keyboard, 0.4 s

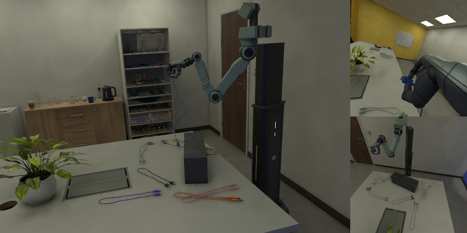R -54 232 2041, -45 86 -25, -88 -39 26, 6, tips 23 37 129, 24 71 131, 8 54 75, -13 52 67. Base. Camera 1574, -1 26 97, 100 5 0

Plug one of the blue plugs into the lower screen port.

> d48 f50 s2 i9 e10 l4 x6
